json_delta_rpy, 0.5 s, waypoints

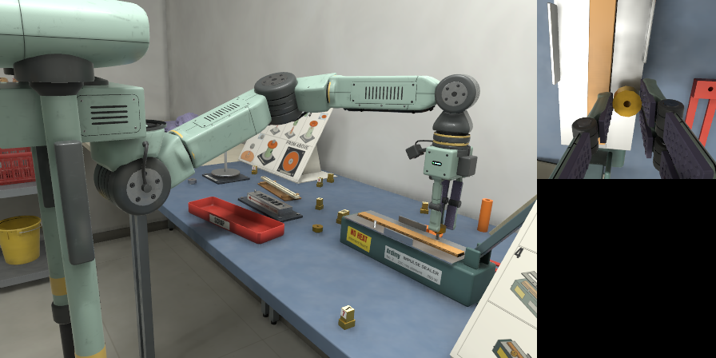R 729 -317 962, 0 0 -100, 100 10 0, 24. Base. Camera 17 -745 1246, 55 79 -27, 82 -56 2

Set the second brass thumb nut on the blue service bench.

{"arm": {"position": {"x": -32.3, "y": 50.1, "z": 29.6}, "rotation": {"roll": 0.0, "pitch": -0.2, "yaw": -26.9}, "grip": 0.14}, "base": {"forward": 0.0, "left": 0.1, "turn_left": 0.0}}
